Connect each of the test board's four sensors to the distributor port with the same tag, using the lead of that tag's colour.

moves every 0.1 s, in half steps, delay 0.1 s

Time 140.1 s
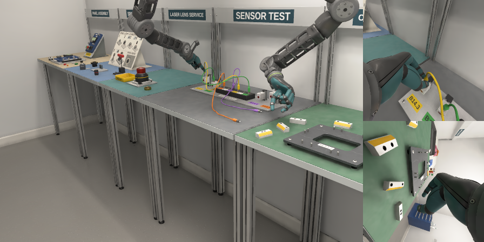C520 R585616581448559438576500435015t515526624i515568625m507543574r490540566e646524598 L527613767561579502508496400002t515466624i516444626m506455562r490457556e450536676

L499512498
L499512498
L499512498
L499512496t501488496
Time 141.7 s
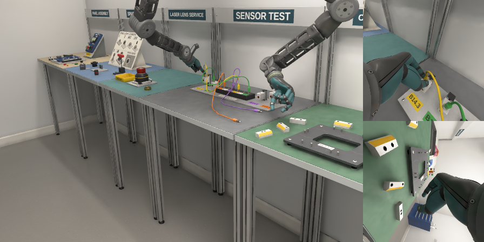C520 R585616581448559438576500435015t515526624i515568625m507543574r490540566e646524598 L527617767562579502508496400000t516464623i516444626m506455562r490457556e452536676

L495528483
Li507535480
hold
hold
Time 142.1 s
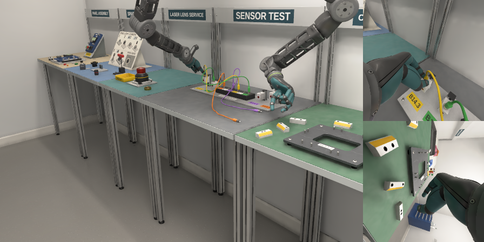C520 R585616582448559438576500435015t515526624i515568625m507543574r490540566e646524598 L526617767562578503508497400000t517464623i517444626m506455562r490457556e452537676

L501516487
L502506491
L502500493
L503496497
L503496497
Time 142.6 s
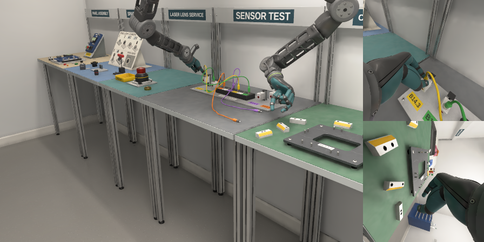C520 R585616581448559438576500435015t515526624i515568625m507543574r490540566e646524598 L527617766561579502508496400000t516464623i516444626m506455562r490457556e452537676

hold
hold
Lt507469485
hold
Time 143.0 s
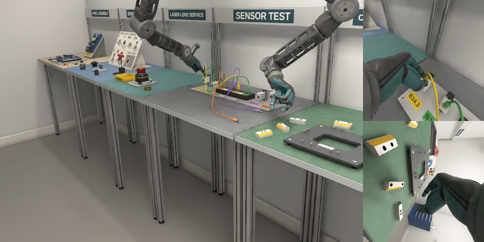C520 R585616581448559438576500435015t515526624i515568625m507543574r490540566e646524598 L527616766561579502508496400000t514464623i516444626m506455562r490457556e452537676

Lt505476490i505527487
L499504496t501491498i501510497
L496508495t500501500i500499500
Lt500503500i500497500
L499502496t500504499i500496499
L502492499t500511500i499489499m500501505r500502504e491496505
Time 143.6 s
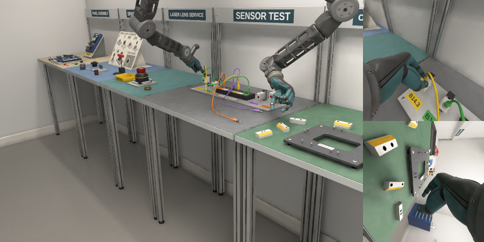C520 R585616581448559438576500435015t515526624i515568625m507543574r490540566e646524598 L527617766561579502508496400003t514466624i516441626m506455562r490457556e452537676

L499482502t501507501i499489499m500501504r500503506
L486472502i499494499m500501507r500502507
L470460498i499500500m500499504r500500506
L455432496i500502500m500500503r500500504
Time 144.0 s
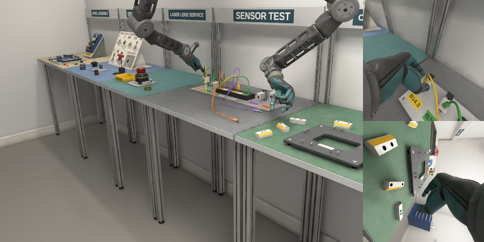C520 R585616581448559438576500435015t515526624i515568625m507543574r490540566e647524598 L526614766561579501508495400016t515474624i515430625m506456567r490460562e449536676

L451406497m500500502
L464406498m500500502r500500501
L480422497i500501500m500500502
L493448498m500500502
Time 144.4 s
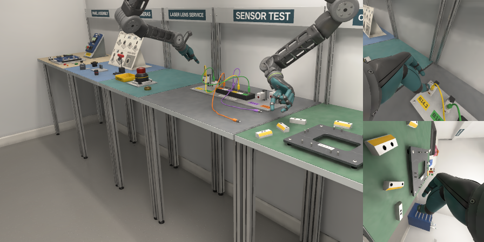C520 R585616581448559438576500435015t515526624i515568625m507543574r490540566e647524598 L517597765561579502508495400016t515474624i515431625m507456571r490460566e435529674

L498472499m500500502
L500490500
Lm500500502
hold
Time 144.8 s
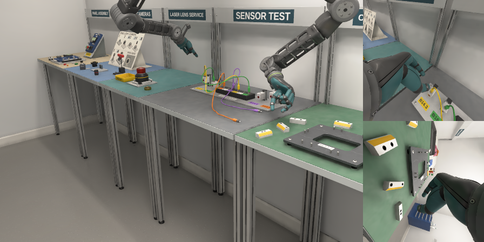C520 R585616581448559438576500435015t515526624i515568625m507543574r490540566e647524598 L516589765561579501508495400015t515474624i515432625m507456573r490460566e431526674

L500500500
hold
B500500504
B500499511
B500499519
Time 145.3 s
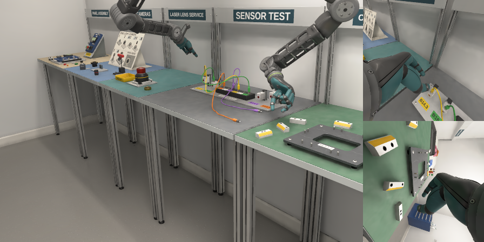C520 R585616581448559438577500436015t515526624i515568625m507543574r490540566e647524598 L515589765561579502509495401015t515474624i515432625m507456575r490460566e431526674

B499499527
B499499535
B499498543
B499497550
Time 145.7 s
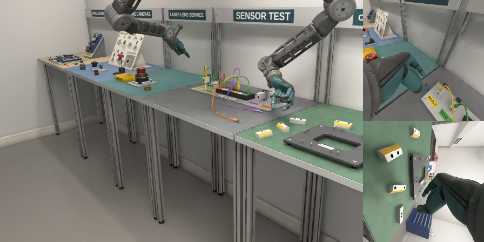C520 R588616586454559434582500443015t515526624i515568625m507543574r490540566e647524606 L502589762561579507518495402015t515474624i515432625m507456575r490460566e426526666

B498497556
B498497561
B498497567
B497497572
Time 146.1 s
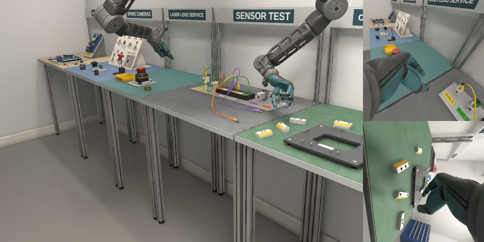C520 R592616595466559427590500457015t515526624i515568625m507543574r490540566e647524624 L477589754559579517534495406015t515474624i515432625m507456575r490460566e420526647

B496497576
B496497579
B496497582
B496497584
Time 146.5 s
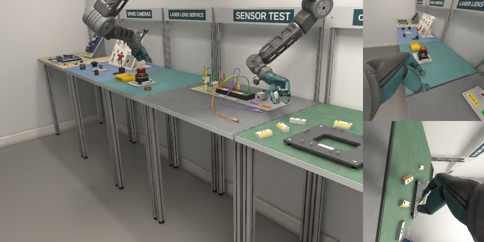C520 R594616607483559421598500479015t515526624i515568625m507543574r490540566e642524648 L446589736553579530554495416015t515474624i515432625m507456575r490460566e415526620

B496497586
B495497586
B495498585
B495498584
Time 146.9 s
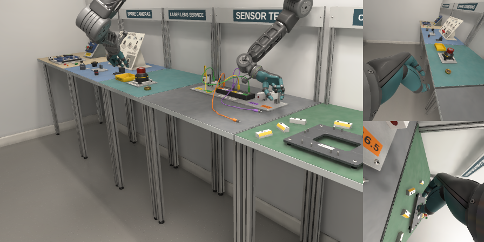C520 R593616621503559419600500504015t515526624i515568625m507543574r490540566e629524672 L417589709544579543574495432015t515474624i515432625m507456575r490460566e416526588

B495498582
B495499579
B496499576
B496499572
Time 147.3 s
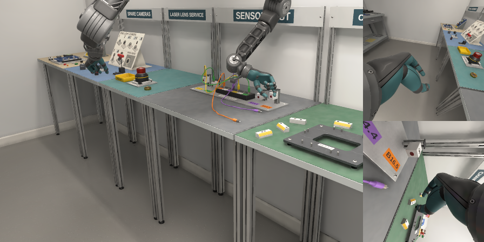C520 R589616632523559422596500528015t515526624i515568625m507543574r490540566e611524691 L397589676533579552588495452015t515474624i515432625m507456575r490460566e425526559

B496500567
B497500561
B497500555
B497500549
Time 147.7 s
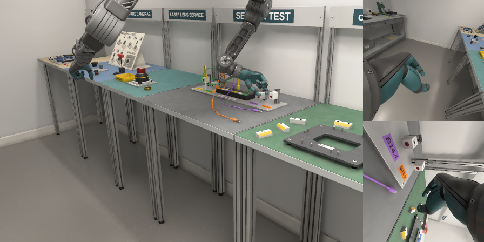C520 R583616641537559428589500546015t515526624i515568625m507543574r490540566e593524703 L386589647522579557595495470015t515474624i515432625m507456575r490460566e437526536

B498500542
B498501535
B499501527
B499500519
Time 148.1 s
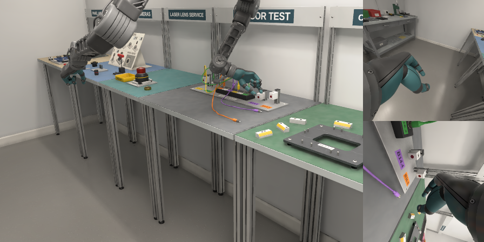C520 R578616646545559433583500556015t515526624i515568625m507543574r490540566e580524709 L382589628515579559598495481015t515474624i515432625m507456575r490460566e446526523

B500500511
hold
hold
hold
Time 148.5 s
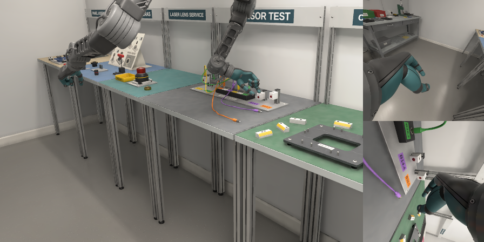C520 R577616646547559434581500558015t515526624i515568625m507543574r490540566e575524710 L381589624513579560599495484015t515474624i515432625m507456575r490460566e450526519

hold
hold
R500500500500490500500
R499504502500482500500
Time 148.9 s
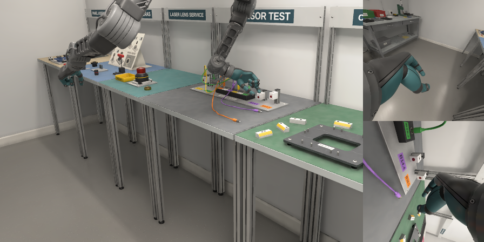C520 R577616647548559435581500559015t515526624i515568625m507543574r490540566e576524710 L382589624514579560599495484015t515474624i515432625m507456575r490460566e449526520

R498530501500476500500
R498556501500474500500
R499568498500482500500
R500566500500492500500
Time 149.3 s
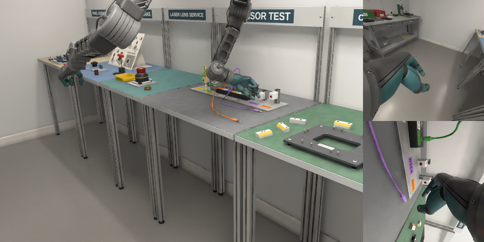C520 R577624647558558444570500572015t515526624i515568625m507543574r490540566e569529706 L382589624513579560599495484015t515474624i515432625m507456575r490460566e450526520

R502548501
R500526500
R500510500
hold
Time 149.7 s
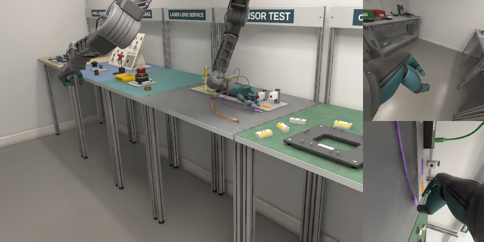C520 R577632647559558444568500573015t515526624i515568625m507543574r490540566e566534699 L382589624513579560599495484015t515474624i515432625m507456575r490460566e450526520

hold
hold
R498510501
R496522499500498500500
R496522499
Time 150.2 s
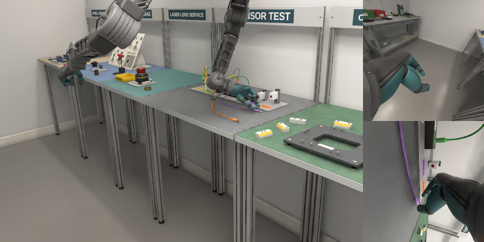C520 R577634647559558445568500573015t515526624i515568625m507543574r490540566e565534699 L382589624514579560599495484015t515474624i515432625m507456575r490460566e450526520

R498516499
hold
R502504499
hold
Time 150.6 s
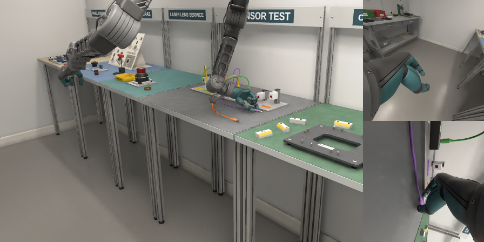C520 R577637647560558445568500573015t515526624i515568625m507543574r490540566e564536696 L382589624514579560599495484015t515474624i515432625m507456575r490460566e449526520

R500500500
Rt500505500i500495500
R498502501
R500504500t500505500i500495500
Rt500504500i500495500
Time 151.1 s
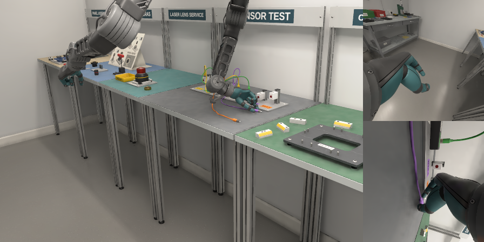C520 R577637647560559445568500573010t515529624i515564625m507544574r490540566e564536696 L382589624514579560599495484015t515474624i515432625m507456575r490460566e450526520

R500502500t501505500i501495500
Rt501505500i501494500
Rt501505500i501493500
Rt500505500i501492500
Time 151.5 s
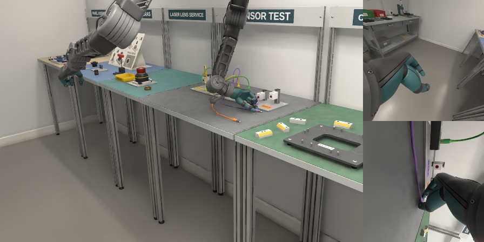C520 R577637648560558445568500573004t515534625i515562626m507544574r490540566e564536695 L382589624514579560599495484015t515474624i515432625m507456575r490460566e449526520

Rt500506500i501490499
Rt501506498i502490497
Rt502514495i503482493m500500497r500500497
Rt503522491i505475489
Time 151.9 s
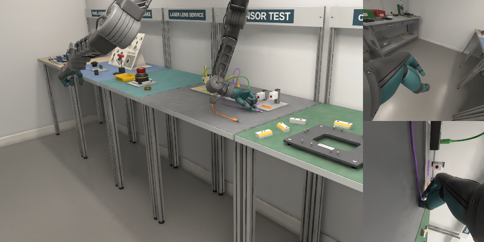C520 R577637648560558445568499574000t514536625i515559627m507544574r490540566e564536695 L382589624514579560599495484015t515474624i515432625m507456575r490460566e450526520

Rt503523490i505473488m500500497r500500497
Ri506472488m500500497r500500497
Ri505472488m500500497r500500497
Rm500500497r500500497
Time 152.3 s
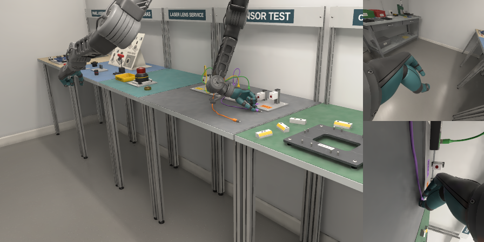C520 R577637648560558445568499574000t515538624i515559627m507544570r490540562e564536695 L382589624514579560599495484015t515474624i515432625m507456575r490460566e450526520

Rm500500497r500500497
R499500496
R499478496m500500497r500501498
R499450498501502502500
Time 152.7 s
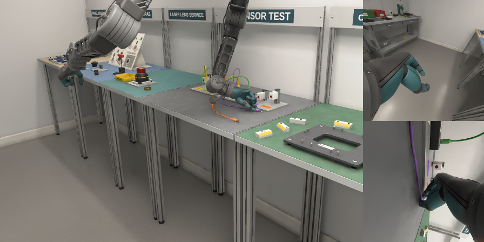C520 R577637647560558445568499574000t515538624i516559627m507544567r490540558e564536696 L382589624514579560599495484015t515474624i515432625m507456575r490460566e450526520

R503418503506506507500t502516494i503479492m500500497r500501498
R504398507512510511500t502519493i503477490m500501498r500501499
R510400514518518518500t503521492i502475489
R514416519526524524500t504523491i501473488r499502499
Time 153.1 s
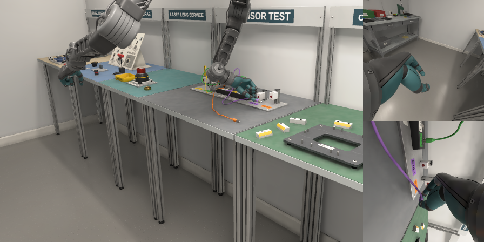C520 R577622648555564446570500571000t514537624i519558627m507544563r490542556e570528707 L382589624514579560599495484015t515474624i515432625m507456575r490460566e449526520

R517436524531528527500t506524490
R517456524533530526500t507523491i503474488
R518476526534530524500
R519488528535530521500
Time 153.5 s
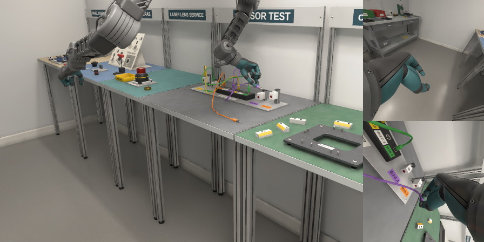C520 R579608653532582453583500556000t513537624i516557627m507545563r489544555e585515717 L382589624514579560599495484015t515474624i515432625m507456575r490460566e449526520

R519494528537530519500t504521492i504478491
R519496528539530518500t503514496i503485495
R517498529540528516500t502512497i502487496
R517500529541528513500t502513496
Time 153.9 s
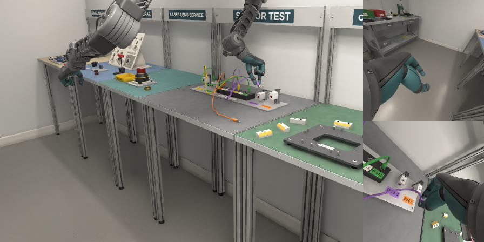C520 R582607659510596473593500536000t516536625i517557627m507545563r489544555e595508718 L382589624514579560599495484015t515474624i515432625m507456575r490460566e449526520

R514500527543530511500
R516500527543530511500
R514500525542530509500
R514502525543530504500
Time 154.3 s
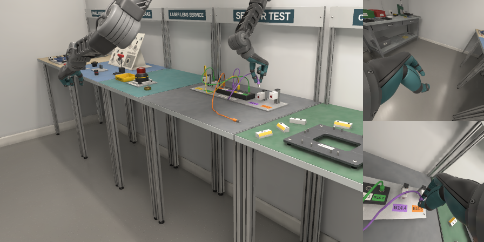C520 R585607666500600502599500516000t516536625i516558627m507545563r489544555e600507717 L382589624514579560599495484015t515474624i515432625m507456575r490460566e449526520

R512504526542530502500
R509506524544528500500
R509510522543528498500
R506516519543528496500
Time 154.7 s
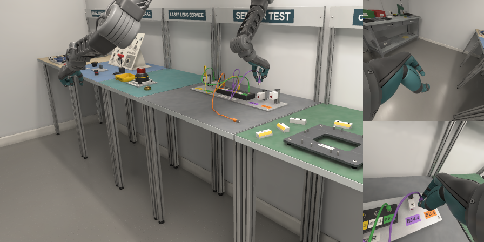C520 R588607673502594533600500494000t516536625i516558627m507545563r489544555e600511714 L382589624514579560599495484015t515474624i515432625m507456575r490460566e449526520

R506520515536526494500
R505522509527522494500
R501524504518512497500
R500522500
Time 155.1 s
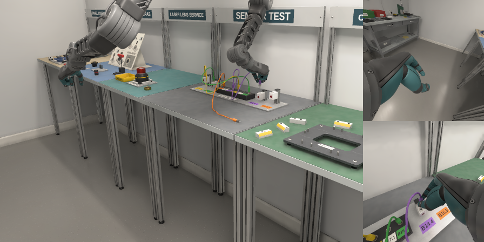C520 R590611677514582555597500476000t516536625i516558627m507545563r489544555e596519710 L382589624513579560599495484015t515474624i515432625m507456575r490460566e450526520

R500516500
R501508502
hold
Rt500513495
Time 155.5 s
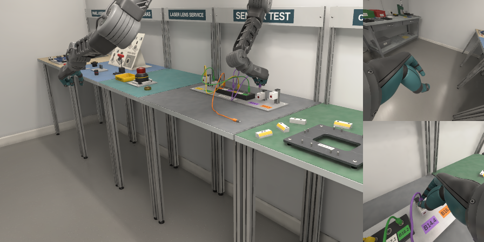C520 R590614678515580558597500474000t516536625i516558627m507545563r489544555e595521708 L382589624514579560599495484015t515474624i515432625m507456575r490460566e450526520

hold
hold
hold
R498502501
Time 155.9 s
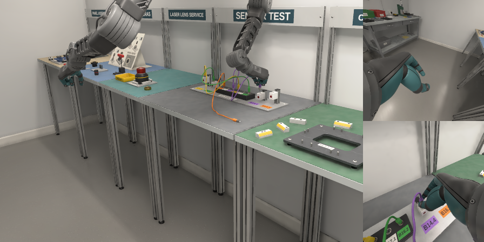C520 R590614678515580558597500474000t515536624i516558627m507545563r489544555e595521708 L382589624514579560599495484015t515474624i515432625m507456575r490460566e450526520

R499504502497502497500
R501508504491502492500
R501510504
R500510500497500497500
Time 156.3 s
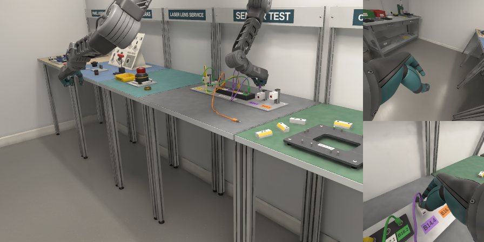C520 R590615678517581555596497474000t515536624i516558627m507545563r489544555e594521708 L382589624514579560599495484015t515474624i515432625m507456575r490460566e450526520

R500510500
R500510500
R500510500t503513496
R499510498
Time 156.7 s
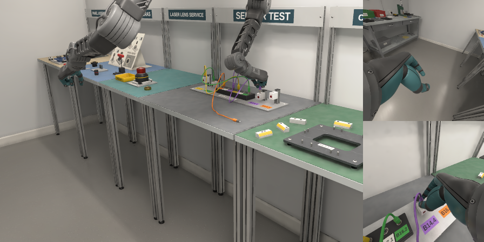C520 R590617678519582554596495474000t515536624i516558627m507545563r489544555e593522708 L382589624514579560599495484015t515474624i515432625m507456575r490460566e450526520

R500508500t502515495i503484494
Rt501517494i503481493
R498506501t501520493i503479492
Rt501522492i504478491
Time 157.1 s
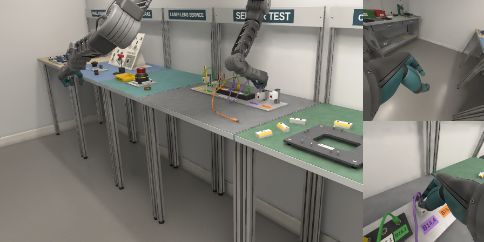C520 R590618678519582554596495474000t516536624i516557627m507545563r489544555e593523707 L382589624514579560599495484015t515474624i515432625m507456575r490460566e450526520

Rt502524491i505475489
Rt502524490i505474488
R498506501t503533484i507465481
R496512501t503535483i507464480
